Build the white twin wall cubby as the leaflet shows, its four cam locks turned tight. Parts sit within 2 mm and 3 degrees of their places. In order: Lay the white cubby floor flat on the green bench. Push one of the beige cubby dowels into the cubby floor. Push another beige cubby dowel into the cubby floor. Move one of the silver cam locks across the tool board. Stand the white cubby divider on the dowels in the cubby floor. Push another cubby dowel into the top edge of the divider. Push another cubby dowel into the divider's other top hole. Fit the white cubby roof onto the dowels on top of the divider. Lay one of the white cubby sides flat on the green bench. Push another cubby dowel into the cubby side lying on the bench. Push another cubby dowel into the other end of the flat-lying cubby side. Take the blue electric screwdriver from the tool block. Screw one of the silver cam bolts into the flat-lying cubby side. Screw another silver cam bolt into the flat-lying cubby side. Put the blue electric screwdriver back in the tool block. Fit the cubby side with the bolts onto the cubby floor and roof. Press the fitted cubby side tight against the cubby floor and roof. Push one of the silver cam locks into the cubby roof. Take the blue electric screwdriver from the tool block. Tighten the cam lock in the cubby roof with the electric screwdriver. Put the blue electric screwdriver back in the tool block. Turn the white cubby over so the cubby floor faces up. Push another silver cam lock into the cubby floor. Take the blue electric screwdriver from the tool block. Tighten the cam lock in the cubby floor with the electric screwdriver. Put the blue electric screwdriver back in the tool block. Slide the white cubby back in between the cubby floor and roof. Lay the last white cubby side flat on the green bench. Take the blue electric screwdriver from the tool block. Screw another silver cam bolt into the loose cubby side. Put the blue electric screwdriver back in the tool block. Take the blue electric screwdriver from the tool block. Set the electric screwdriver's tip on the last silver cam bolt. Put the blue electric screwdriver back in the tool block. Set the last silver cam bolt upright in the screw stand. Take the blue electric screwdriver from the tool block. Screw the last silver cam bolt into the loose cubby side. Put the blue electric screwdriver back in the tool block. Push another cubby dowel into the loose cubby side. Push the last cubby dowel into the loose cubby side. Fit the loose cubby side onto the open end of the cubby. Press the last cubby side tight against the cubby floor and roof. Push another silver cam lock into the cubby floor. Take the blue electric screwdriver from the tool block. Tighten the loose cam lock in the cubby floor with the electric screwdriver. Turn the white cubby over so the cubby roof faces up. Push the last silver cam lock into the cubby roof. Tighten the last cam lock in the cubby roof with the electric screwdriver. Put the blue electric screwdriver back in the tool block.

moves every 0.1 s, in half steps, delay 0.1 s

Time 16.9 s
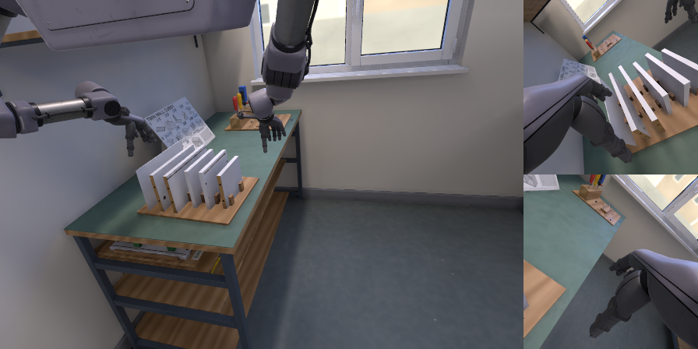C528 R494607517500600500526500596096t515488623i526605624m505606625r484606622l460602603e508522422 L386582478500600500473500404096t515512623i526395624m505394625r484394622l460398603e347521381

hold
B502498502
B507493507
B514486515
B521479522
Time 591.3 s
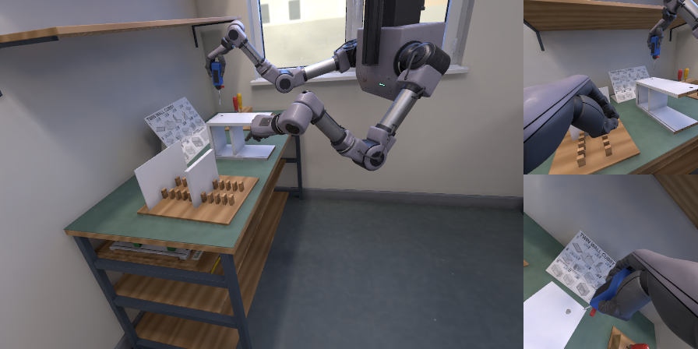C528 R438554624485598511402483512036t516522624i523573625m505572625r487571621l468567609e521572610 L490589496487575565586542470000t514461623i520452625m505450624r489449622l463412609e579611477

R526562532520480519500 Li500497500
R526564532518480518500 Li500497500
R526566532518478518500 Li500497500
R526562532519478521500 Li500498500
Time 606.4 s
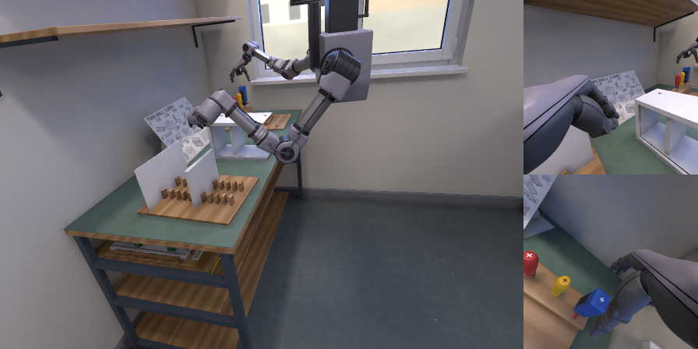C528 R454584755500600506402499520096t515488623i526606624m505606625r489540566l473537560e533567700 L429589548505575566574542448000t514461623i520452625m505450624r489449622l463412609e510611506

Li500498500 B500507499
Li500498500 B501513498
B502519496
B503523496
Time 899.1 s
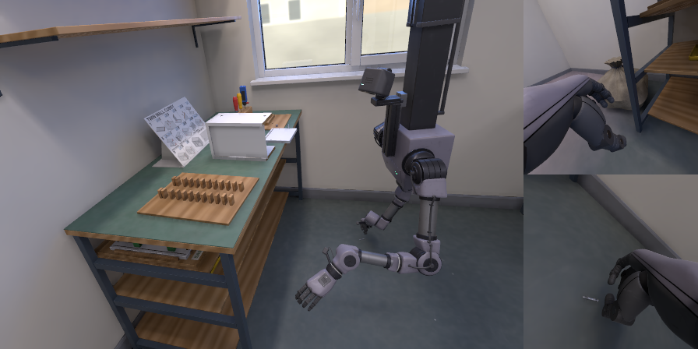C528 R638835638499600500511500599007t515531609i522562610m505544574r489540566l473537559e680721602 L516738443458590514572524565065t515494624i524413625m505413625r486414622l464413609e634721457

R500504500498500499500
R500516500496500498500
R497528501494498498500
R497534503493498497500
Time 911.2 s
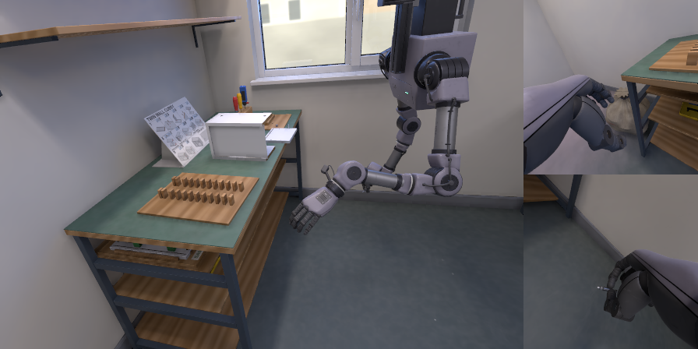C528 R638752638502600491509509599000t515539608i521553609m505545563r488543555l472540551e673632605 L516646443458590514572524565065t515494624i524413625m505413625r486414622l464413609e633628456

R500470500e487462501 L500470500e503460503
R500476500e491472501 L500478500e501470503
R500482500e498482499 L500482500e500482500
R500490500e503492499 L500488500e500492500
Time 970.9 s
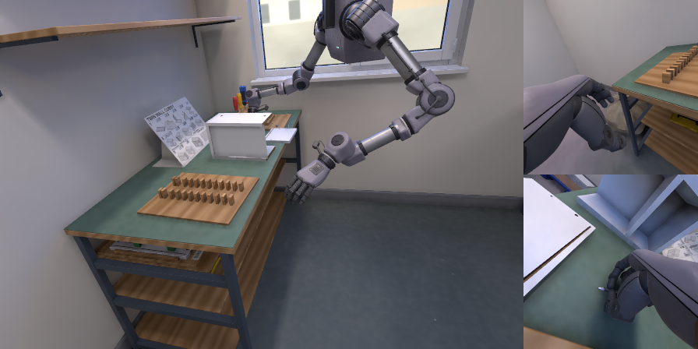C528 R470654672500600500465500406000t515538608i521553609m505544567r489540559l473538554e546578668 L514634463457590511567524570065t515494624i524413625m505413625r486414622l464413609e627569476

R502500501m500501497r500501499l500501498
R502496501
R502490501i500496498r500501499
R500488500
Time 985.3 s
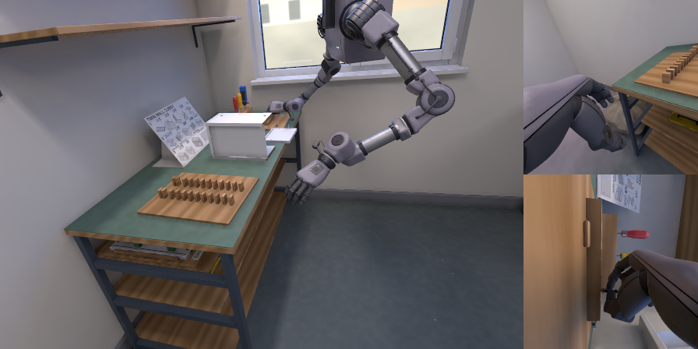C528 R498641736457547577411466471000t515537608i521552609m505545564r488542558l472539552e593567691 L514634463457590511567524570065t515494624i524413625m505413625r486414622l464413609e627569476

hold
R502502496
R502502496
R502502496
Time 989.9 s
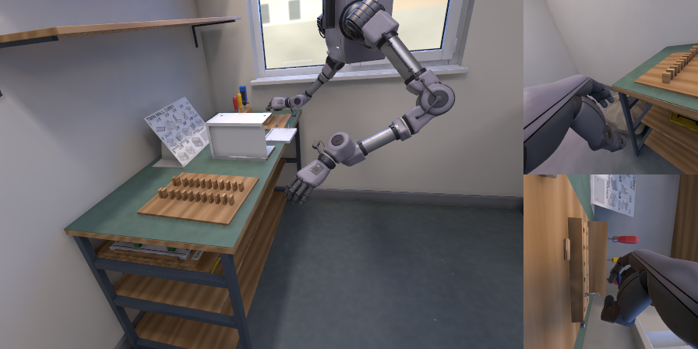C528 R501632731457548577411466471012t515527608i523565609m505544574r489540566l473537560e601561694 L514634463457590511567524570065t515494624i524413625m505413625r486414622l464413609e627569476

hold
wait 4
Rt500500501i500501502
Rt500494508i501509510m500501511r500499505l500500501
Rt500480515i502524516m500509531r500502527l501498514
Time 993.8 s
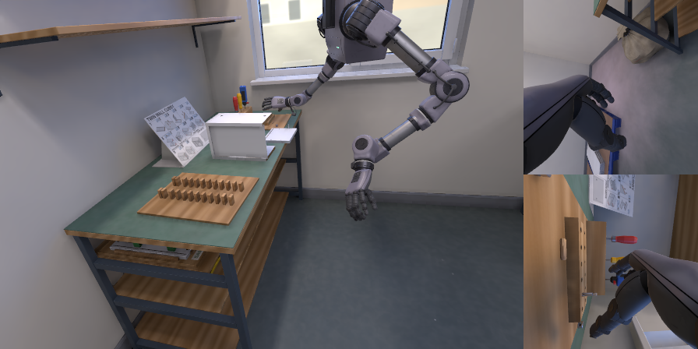C528 R501632731457547577411466471096t515488623i525601626m505606625r484606621l460602603e601561694 L571649448534583455585493552065t515494624i524413625m505413625r486414622l464413609e643562486

hold
hold
L500500500
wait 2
B504499496
B515497484
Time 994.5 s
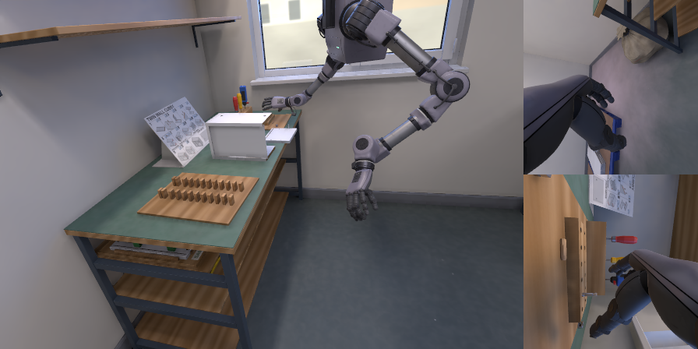C528 R501632731457547577411466471096t515488623i525601626m505606625r484606621l460602603e601561694 L570649448534583455585494552065t515494624i524413625m505413625r486414622l464413609e642562486

B530493467
B544490452
B552488444
B553487443
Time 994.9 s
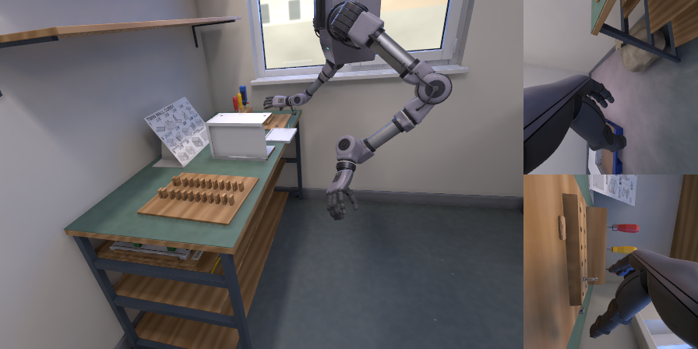C528 R504632742466547581408466481096t515488623i525601626m505606625r484606621l460602603e599560696 L542649454528583452590494542065t515494624i524413625m505413625r486414622l464413609e614562483

R503502499500500500500 B549488446
R502500501 B540490455
B525494472
R508502497500500500500
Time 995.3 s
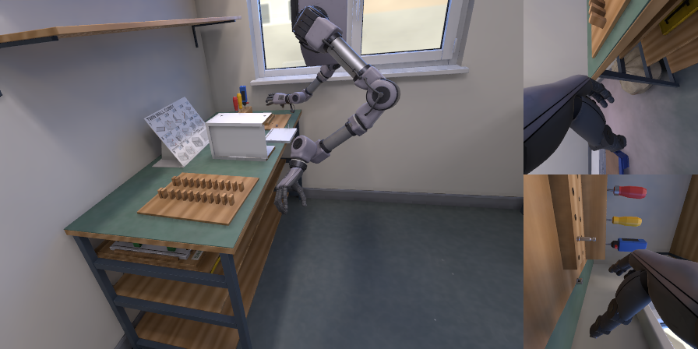C528 R510632758478547585406465494096t515488623i526601626m505606625r484606621l460602603e597560697 L505649467521583448596494529065t515494624i524413625m505413625r486414622l464413609e584562485

hold
hold
hold
hold
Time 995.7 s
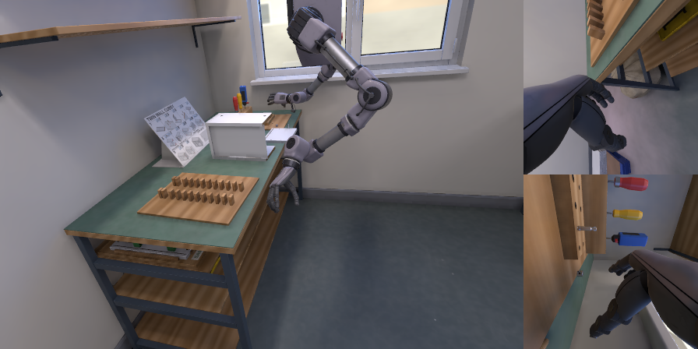C528 R511632758478547585406465495096t515488623i526602626m505606625r484606621l460602603e598561697 L504649467521583448596493528065t515494624i524413625m505413625r486414622l464413609e584562485

hold
hold
hold
hold
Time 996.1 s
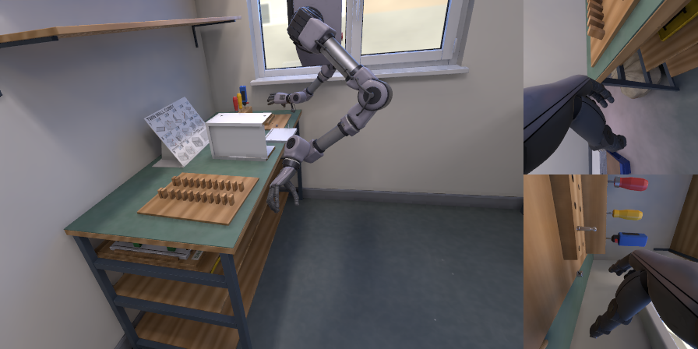C528 R511632758478547585406465495096t515488623i526602626m505606625r484606621l460602603e598561697 L504649467521583448596494528065t515494624i524413625m505413625r486414622l464413609e584562485

hold
hold
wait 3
R470466509502508510500t500508502i500500499m500496501r500497500l500498501
R440434520507516520500t500512502i500496500m500493501r501493500l501496502
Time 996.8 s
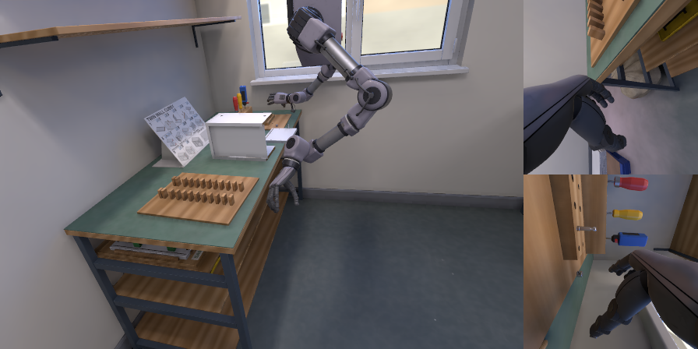C528 R509629759479546586407463497096t515489623i525601626m505606625r484606621l460602603e597561697 L504649467521583448596493528065t515494624i524413625m505413625r486414622l464413609e584562485

R427418524507520525500t500514501i499494499m500490500r501490500l501494503
R430416523507522525500t500513500i499494499m500489500r501490500l501493503
R434414525505524524500m500489500r501490500l501494503
R437414526503526525500t500504500i500495499m500495500r501494500l501494503
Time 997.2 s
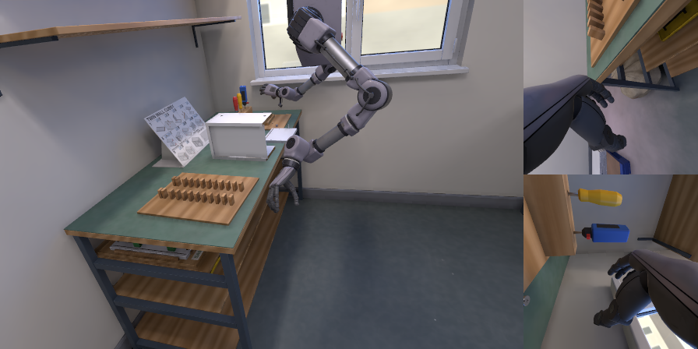C528 R494611764485539591416447509072t515505624i525592626m505593625r485594621l462594607e589566697 L504649467521583448596494528065t515494624i524413625m505413625r486414622l464413609e584562485

R440410525499528523500t500502500m500495500r501494500l501493502
R445412523493528521500i500496500m500496500r500496500l501498501
R447412519488528519500t500504500i500501500m500499500l501497501
R447414517484526517500t500508500i500498500m500499500
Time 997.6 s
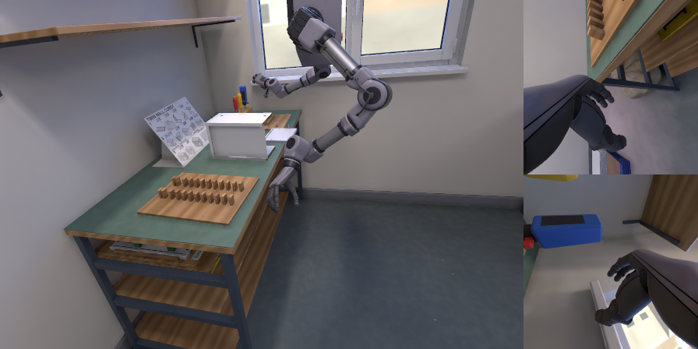C528 R482592770498543590429435529066t515507624i524588626m505588625r486588621l463590609e577572696 L504649467521583448596494528065t515494624i524413625m505413625r486414622l464413609e584562485

R448424511479522515500t500501500i500499500
R445428501472518510500t500497500i500498500m500498500
R440436488467510506500i500499500
R435440480466500503500
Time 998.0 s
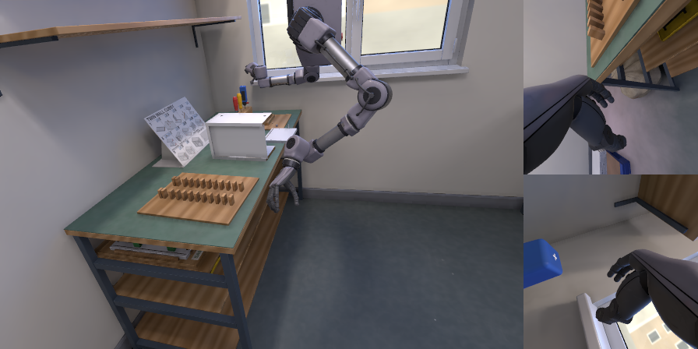C528 R471578770505560580439439550064t515508624i524587625m505587625r486587621l464587610e560575695 L504649467521583448596494528065t515494624i524413625m505413625r486414622l464413609e584562485

R432440470467492501500t500499500
R431442463468486500500
R432444455470478499500
R434444451475472498500
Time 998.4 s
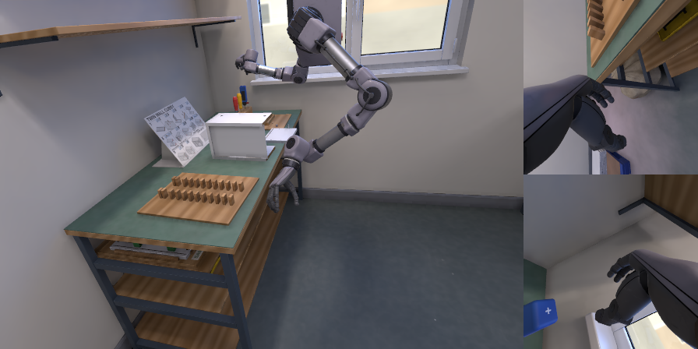C528 R455566761498578563434452557065t515507624i524587625m505586625r486587621l464587610e544574694 L504649467521583448596494528065t515494624i524413625m505413625r486414622l464413609e584562485

R439442449481470499500
R439440444484466498500
R444440442488464497500
R450438443490464498500
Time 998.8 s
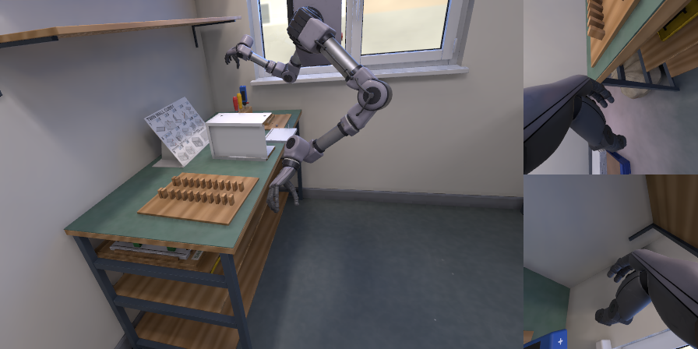C528 R442554749486585551420460545065t515507624i524587625m505586625r486587621l464587610e531570694 L504649467521583448596494528065t515494624i524413625m505413625r486414622l464413609e584562485

R456444445492464499500
R462456452494464498500
R473488471492468492500
R487526495488472488500
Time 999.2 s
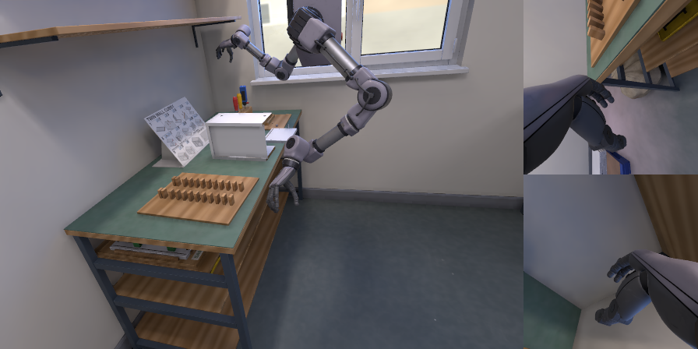C528 R434545738477588541410464525065t515507624i524587625m505586625r486587621l464587610e524565694 L504649467521583448596494528065t515494624i524413625m505413625r486414622l464413609e584562485

R504564517483476482500
R519590532483480478500
R532600539481484477500
R540594540480486481500
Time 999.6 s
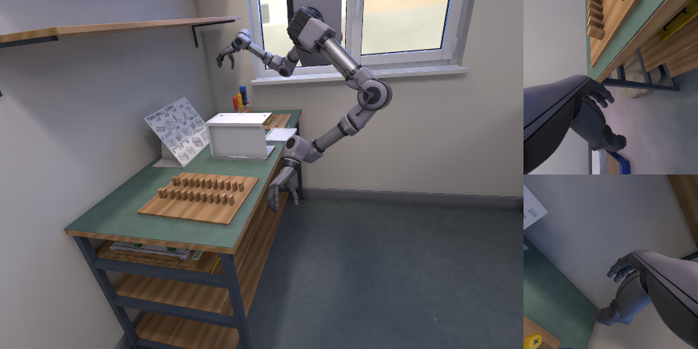C528 R437562743485595527403481513065t515507624i524587625m505586625r486587621l464587610e532562702 L504649467521583448596494528065t515494624i524413625m505413625r486414622l464413609e584562485

R549592544476488484500
R558586543474490485500
R559572540475492487500
R555558536478494491500
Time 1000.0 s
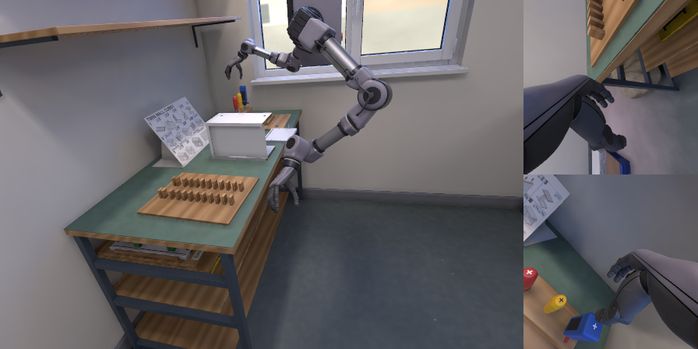C528 R449581751495599509400495507065t515507624i524587625m505586625r486587621l464587610e543557710 L504649467521583448596493528065t515494624i524413625m505413625r486414622l464413609e584562485

R539536525484498496500
R524520514490500498500
R510508506
hold
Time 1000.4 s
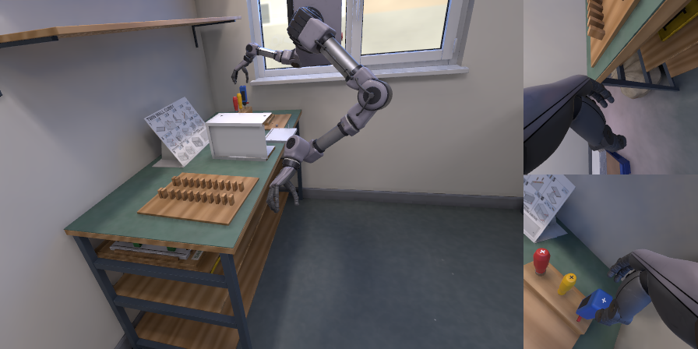C528 R455586755497600501400497507065t515507624i524587625m505586625r486587621l464587610e548554713 L504649467521583448596494528065t515494624i524413625m505413625r486414622l464413609e584562485

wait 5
R501502498
hold
hold
hold
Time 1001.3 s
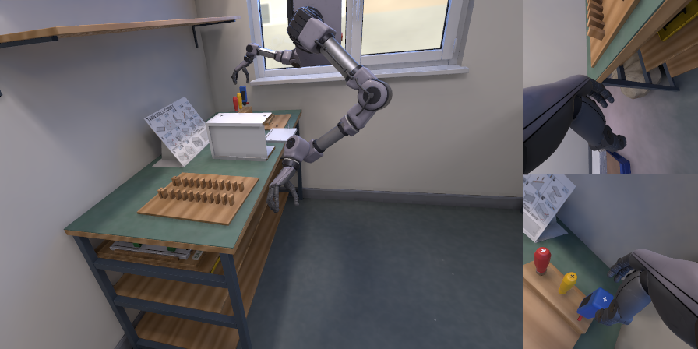C528 R455586755497600501400497507065t515507624i524587625m505586625r486587621l464587610e548554713 L504649467521583448596494528065t515494624i524413625m505413625r486414622l464413609e584562485

R500520500
R500542500501498498500
R498554499
R497550501500500500500
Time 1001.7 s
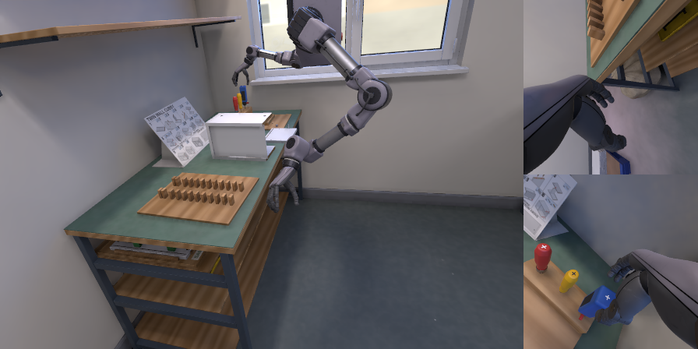C528 R455592755498600501400498506065t515507624i524587625m505586625r486587621l464587610e547557711 L504649467521583448596494528065t515494624i524413625m505413625r486414622l464413609e584562485

R499552502
R500550500
R498552499
R498548499
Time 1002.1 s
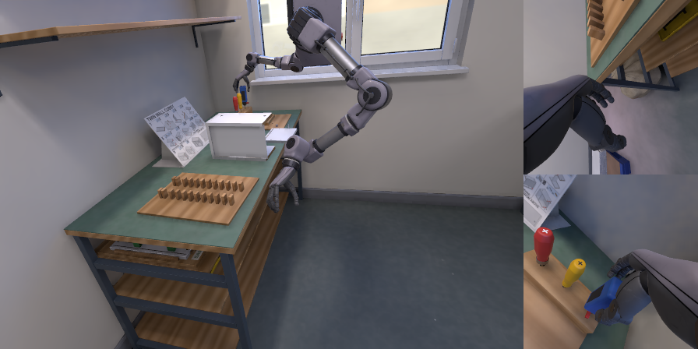C528 R455603755498600501400498506065t515507624i524587625m505586625r486587621l464587610e545561707 L504649467521583448596494528065t515494624i524413625m505413625r486414622l464413609e584562485

R500528500
hold
hold
R500500500
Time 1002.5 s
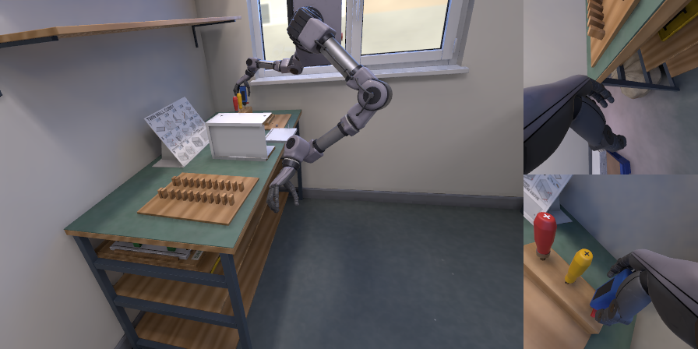C528 R455608755498600501400498506065t515507624i524587625m505586625r486587621l464587610e544562706 L504649467521583448596494528065t515494624i524413625m505413625r486414622l464413609e584562485

Rt500502500i500498500m500498500r500498500l500499500
Rt500505500i500495500m500495500r501494500l501495500
Ri499492500m500495500l502492500
Rt500505500i500495500m500495500r500495500l501497500
Rt500504500i500495500m500495500r500495500l501497500
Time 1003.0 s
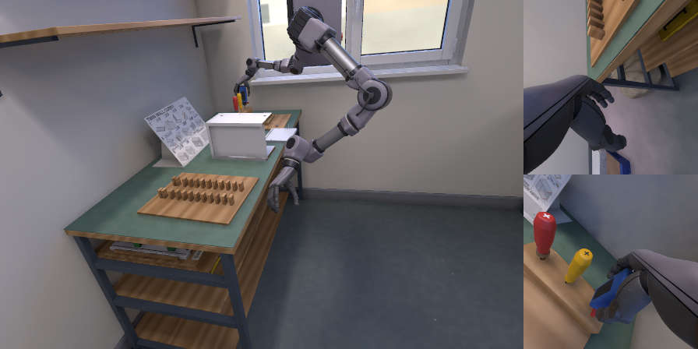C528 R455608755498600501400498506055t515511624i524581625m505582625r486582621l465581610e544562706 L504649467521583448596494528065t515494624i524413625m505413625r486414622l464413609e584562485

Rt500504500i500497500m500495500l501497500
Rt500504500r500497500l501497500
Rt501509499i500495499m500497499
Rt500501500i500499500m500498500r500499500l500501500
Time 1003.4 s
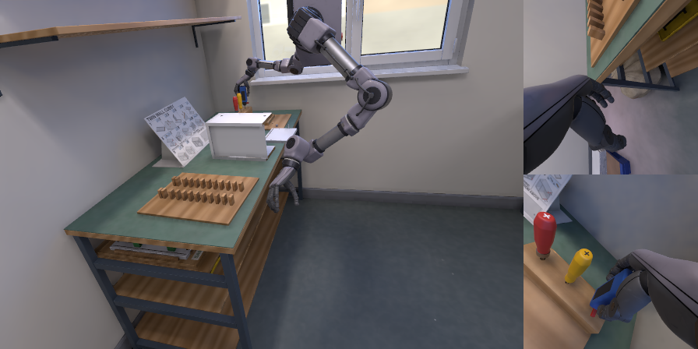C528 R455608755498600501400498506046t515516624i523577625m505577625r486578621l465578610e544562706 L504649467521583448596494528065t515494624i524413625m505413625r486414622l464413609e584562485

Rt500502500i500496500m500496500r500496500l501497500
R500498500t500498500i500501500m500496500r500495500
R500496500m500495500r500495500
R500496500t500502500i500499500m500499500r500495500l501496500
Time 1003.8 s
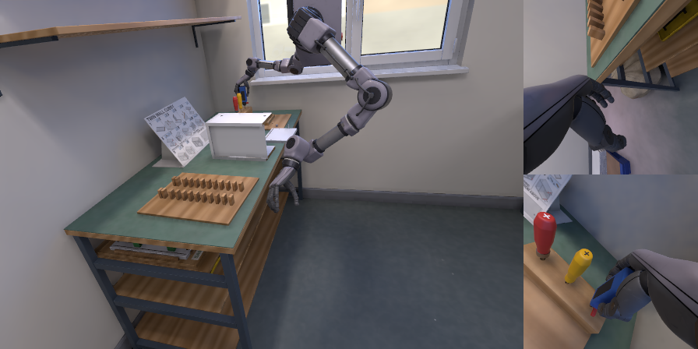C528 R455608755498600501400498506042t515517624i523575625m505573625r487574621l466575610e545562706 L504649467521583448596494528065t515494624i524413625m505413625r486414622l464413609e584562485

R500494500t501518497i499490499m500496499r500495500l501494500
R500494500t502533491i499482496m500492497
R499494502t503540486i498480495m500489496r500494499
R499492502t503538486r501493498
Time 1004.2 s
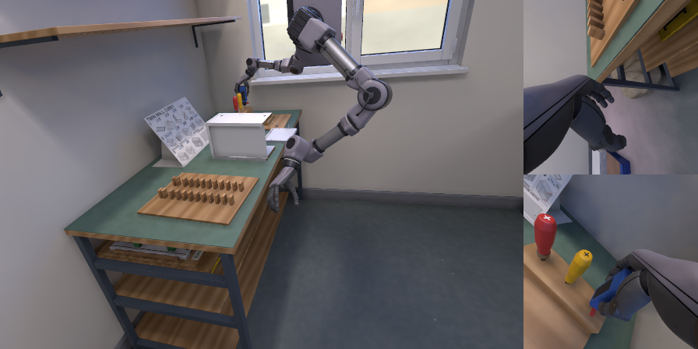C528 R455608755498600501400498506036t515521624i523572625m505572625r487572622l467570610e545562706 L504649467521583448596494528065t515494624i524413625m505413625r486414622l464413609e584562485

Rt504539486i498478494m500486496r501492498l501497500
hold
Rt504539485
hold
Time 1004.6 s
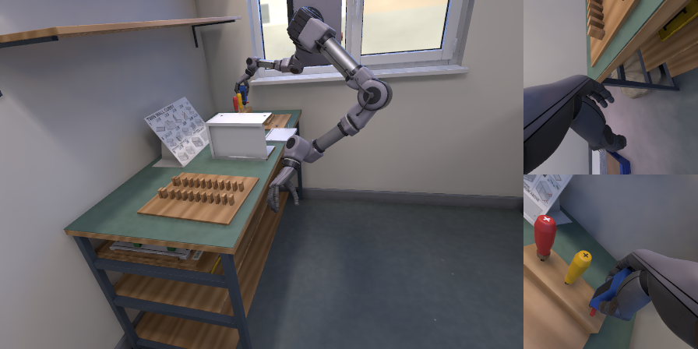C528 R455607755498600501400498506036t515521624i523572625m505572626r487571622l468567610e545562707 L504649467521583448596494528065t515494624i524413625m505413625r486414622l464413609e584562485

hold
R497476501
R497454501
R499444502
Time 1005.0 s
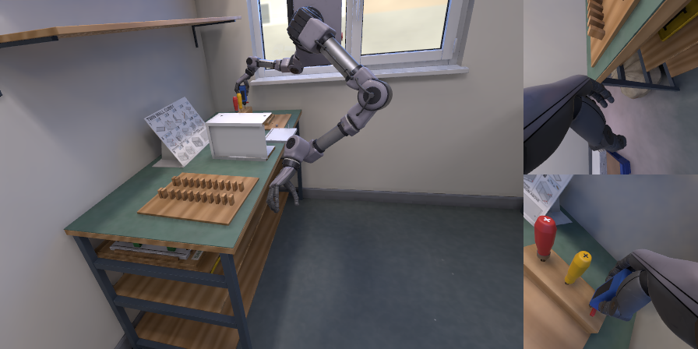C528 R455604755498600501400498506036t515521624i523572625m505572626r487571622l468567610e545560708 L504649467521583448596494528065t515494624i524413625m505413625r486414622l464413609e584562485

R500444500
R500444500
R499446502
R499450502
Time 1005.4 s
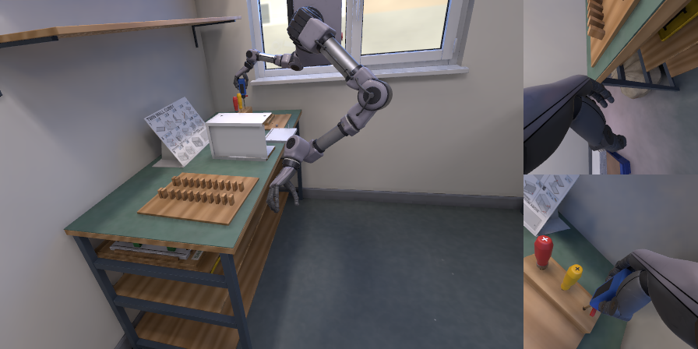C528 R455593755498600501400498506036t515521624i523572625m505572626r487571622l468567610e547556711 L504649467521583448596494528065t515494624i524413625m505413625r486414622l464413609e584562485

R500458500
R500472500
R500484500
R500492500
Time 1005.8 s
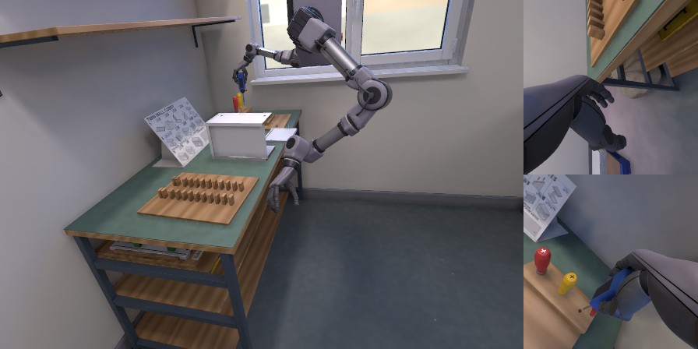C528 R455585755498600501400498506036t515521624i523572625m505572626r487571622l468567610e547554713 L504649467521583448596494528065t515494624i524413625m505413625r486414622l464413609e584562485

hold
hold
hold
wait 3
R499458502
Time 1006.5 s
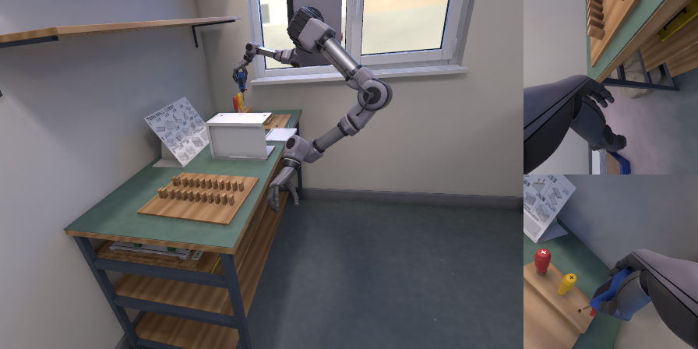C528 R455585755498600501400498506036t515521624i523572625m505572626r487571622l468567610e547554713 L504649467521583448596494528065t515494624i524413625m505413625r486414622l464413609e584562485

R499420502
R498400504
R500410500
R500442500
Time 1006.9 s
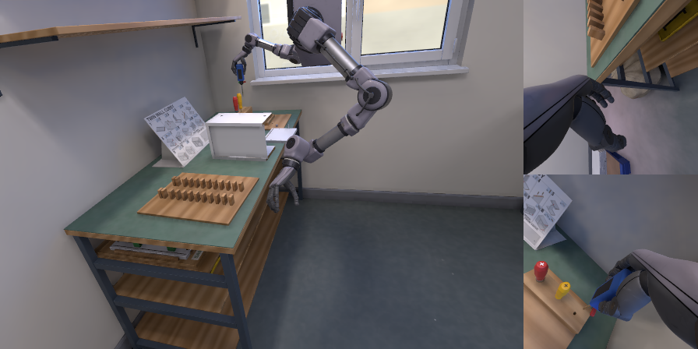C528 R455567755498600501400498506036t515521624i523572625m505572626r487571622l468567610e546547716 L504649467521583448596494528065t515494624i524413625m505413625r486414622l464413609e584562485

hold
hold
hold
B499500500
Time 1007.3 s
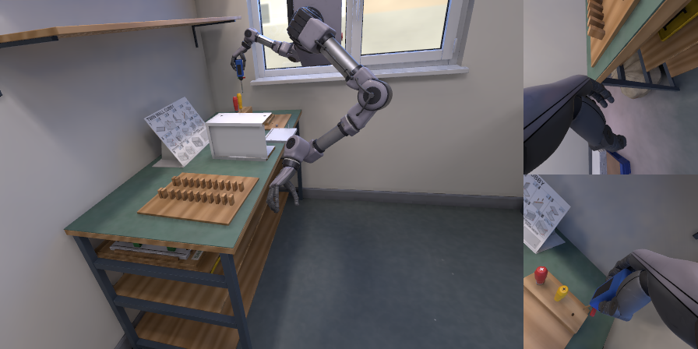C528 R455565755498600501400498506036t515521624i523572625m505572626r487571622l468567610e545546717 L504649467521583448596494528065t515494624i524413625m505413625r486414622l464413609e584562485

B494501503
B485503507
B474505511
B464507516
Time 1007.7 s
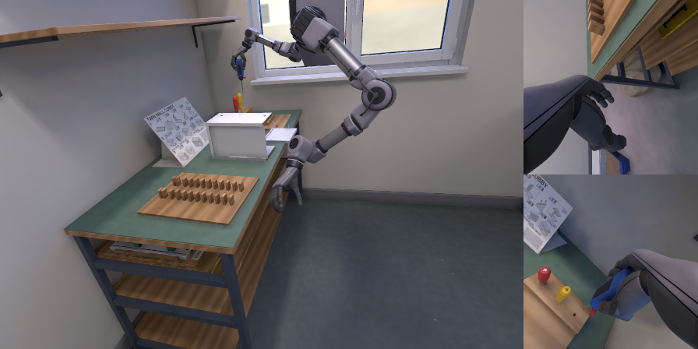C528 R457564751498600501400498504036t515521624i523572625m505572626r487571622l468567610e548546714 L511649464522583448595494530065t515494624i524413625m505413625r486414622l464413609e591562483

B455508520
B447509524
B441510527
B436511529
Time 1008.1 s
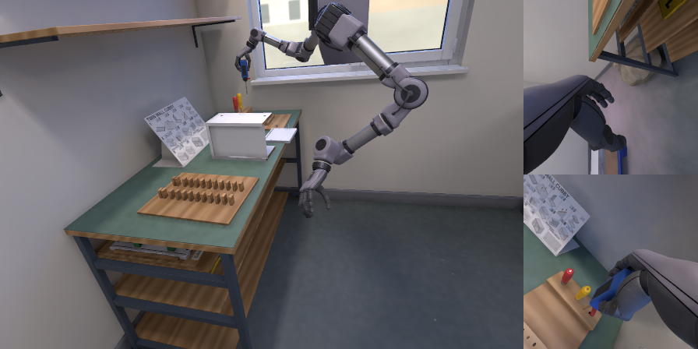C528 R466564735498600501400498497036t515521624i523572625m505572626r487571622l468567610e560546705 L541649453525583450593494536065t515494624i524413625m505413625r486414622l464413609e619562478

B435511529
B433511530
B435511529
B436511528
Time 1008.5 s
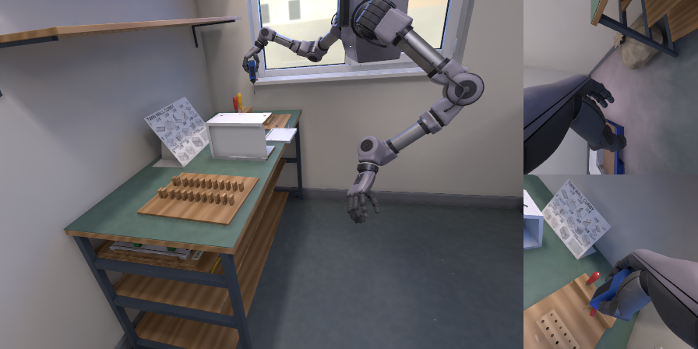C528 R480565716498600501401498488036t515521624i523572625m505572626r487571622l468567610e576546694 L579649442530583452589494544065t515494624i524413625m505413625r486414622l464413609e655562473

B442510526
B449509523
B457508520
B464506516
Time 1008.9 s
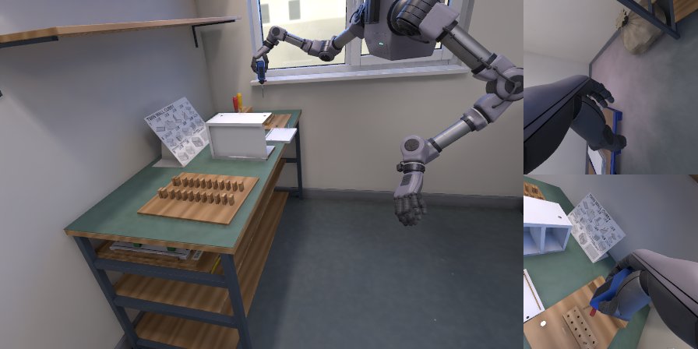C528 R493565702498600500402498482036t515521624i523572625m505572626r487571622l468567610e590546687 L611649435533583455586494550065t515494624i524413625m505413625r486414622l464413609e684562472

B474505512
B486503506
hold
hold
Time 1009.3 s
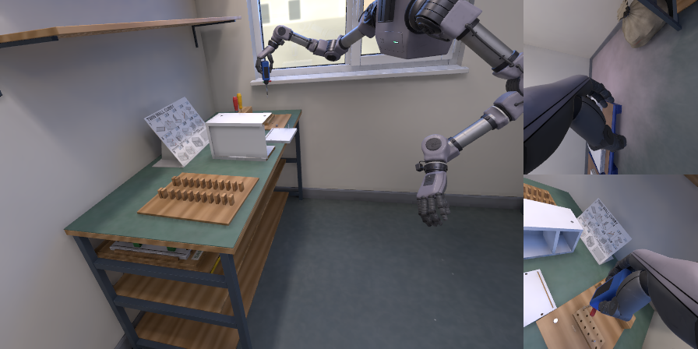C528 R497565697498600500402498479036t515521624i523572625m505572626r487571622l468567610e594546685 L622649433534583455585494552065t515494624i524413625m505413625r486414622l464413609e694562472

hold
hold
hold
hold
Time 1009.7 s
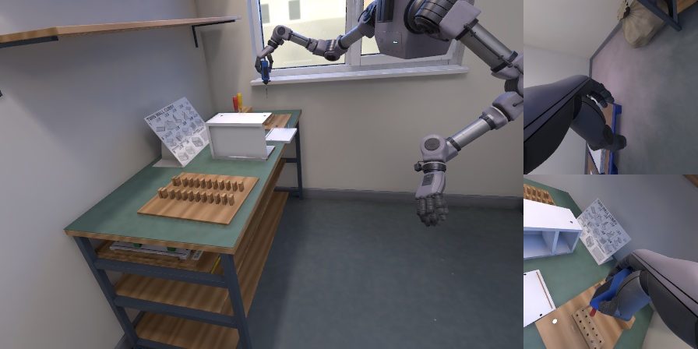C528 R497565698498600500402498479036t515521624i523572625m505572626r487571622l468567610e594546685 L621649434534583455585494552065t515494624i524413625m505413625r486414622l464413609e693562472

R501520535500514500500
R504542569500526500500
R507550583501532498500
R504548584501534498500
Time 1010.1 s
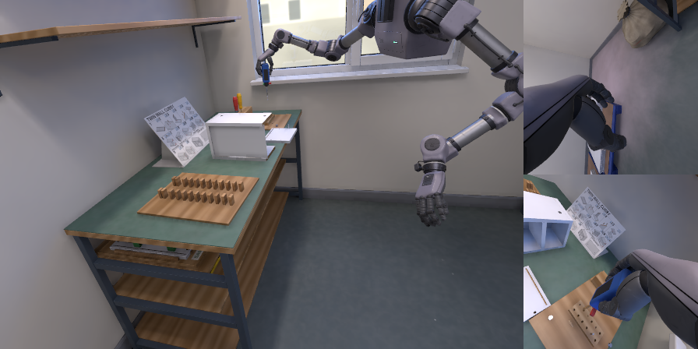C528 R498572709499600500400499495036t515521624i523572625m505572626r487571622l468567610e595547685 L621649434534583455585493552065t515494624i524413625m505413625r486414622l464413609e693562472

R503550581500532500500
R505552582500532500500
R505550578503532499500
R503546566503528499500
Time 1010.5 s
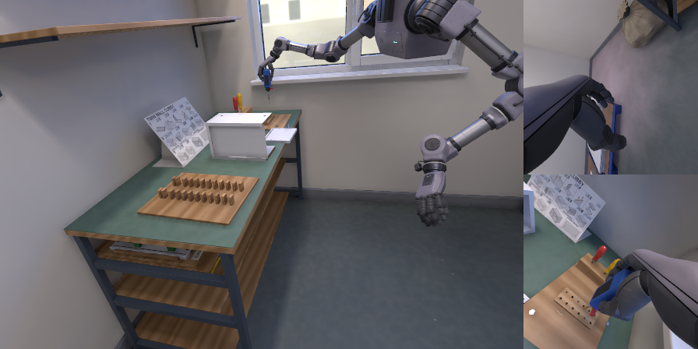C528 R499583726499600500402500518036t515521624i523572625m505572626r487571622l468567610e592548683 L621649434534583455585494552065t515494624i524413625m505413625r486414622l464413609e693562472

R501544544502518501500
R501536520502508501500
R501524507
R498512504
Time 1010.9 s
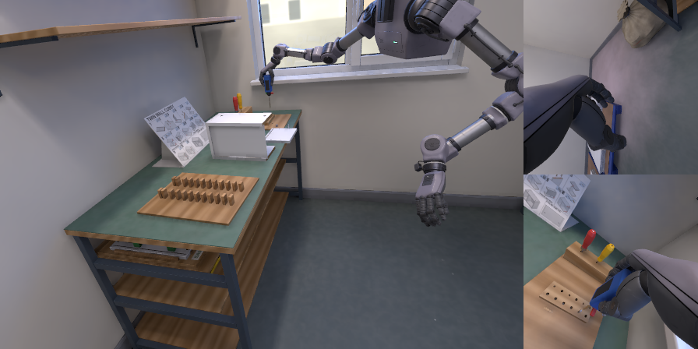C528 R499592732499600500403499526036t515521624i523572625m505572626r487571622l468567610e589549680 L621649433534583455585494552065t515494624i524413625m505413625r486414622l464413609e693562472

R498504504
hold
hold
hold
hold
